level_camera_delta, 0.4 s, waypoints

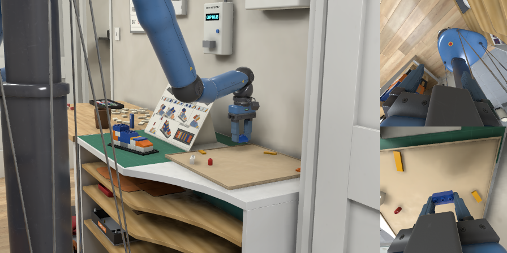R 192 376 1703, 0 100 0, 82 0 57, 47. L -516 352 1514, -2 100 -9, 93 -1 -36, 94. Base. Camera 451, 0 19 98, 100 -1 0

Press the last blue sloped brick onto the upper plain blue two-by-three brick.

R354484524500491501490 L500500500500500500500 B500500500
